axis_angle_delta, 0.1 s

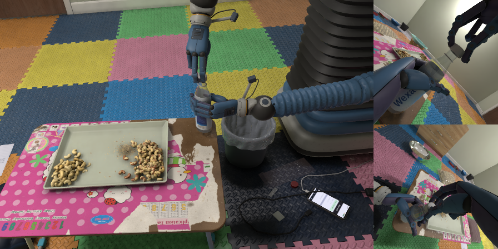R 696 245 530, 0 0 -100, 35 94 0, 29, tips 15 21 145, 25 65 142, 7 65 142, -9 36 57. L 713 212 429, 71 -71 3, -71 -71 -2, 21, tips 19 -20 148, 23 -62 139, 5 -50 139, -10 -58 138. Camera 783 1079 1077, -2 -74 -67, -100 8 -5

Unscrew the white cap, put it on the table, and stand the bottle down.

right position: 0.0 0.0 1.6; rotation: 0.11 0.99 -0.13 0.2; gripper: 1.4; thumb: 0.0 2.2 -0.1; index: -0.3 -1.2 -0.4; middle: 0.0 -1.3 -0.5; ring: 0.0 0.0 0.0
left position: -0.1 0.2 -0.6; rotation: -1.00 0.00 -0.03 1.1; gripper: 0.6; thumb: -0.3 -1.7 -0.1; index: -0.1 0.9 -0.2; middle: 0.0 0.5 -0.2; ring: 0.0 0.2 -0.1
